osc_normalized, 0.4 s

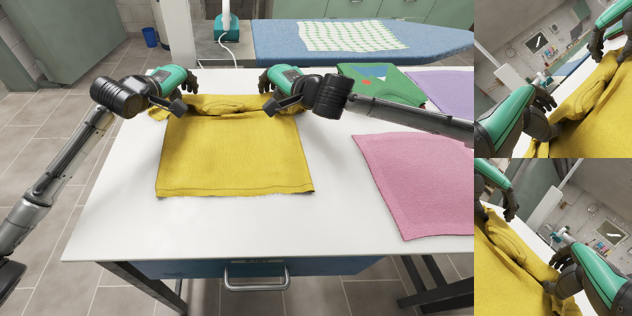R 637 -79 936, 46 19 -87, 80 33 49, 33, tips 15 23 124, 21 70 125, 4 71 125, -13 71 122, -28 73 109. L 638 122 935, 46 -17 -87, -81 33 -49, 32, tips 15 -23 124, 21 -70 125, 4 -71 125, -12 -71 122, -28 -73 109. Base. Head 0 42. Camera 141 0 1282, 65 0 -76, 0 -100 0

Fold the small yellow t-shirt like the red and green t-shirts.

[0.053, 0.010, -0.006, 0.000, 0.000, 0.000, 0.31, 0.000, 0.000, 0.000, 0.000, 0.000, 0.000, 0.000, 0.000, 0.000, 0.000, 0.000, 0.000, 0.000, 0.000, 0.000, 0.053, -0.005, 0.002, 0.000, 0.000, 0.000, 0.32, 0.000, 0.000, 0.000, 0.000, 0.000, 0.000, 0.000, 0.000, 0.000, 0.000, 0.000, 0.000, 0.000, 0.000, 0.000, 0.000, 0.000, 0.000, 0.000, 0.000]
